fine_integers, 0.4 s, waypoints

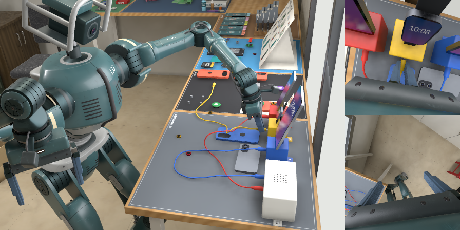R 374 -420 314, 0 -1 -100, -50 -86 1, 110. L 521 379 44, 28 10 -95, 33 -95 0, 12. Base. Camera 936 -747 818, -50 70 -51, 83 55 -7
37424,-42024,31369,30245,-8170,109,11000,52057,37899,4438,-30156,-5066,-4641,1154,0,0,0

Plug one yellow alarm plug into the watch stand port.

37438,-41994,31321,30310,-7958,99,11000,53720,38508,4445,-30114,-5087,-4729,0,70,-28,-3
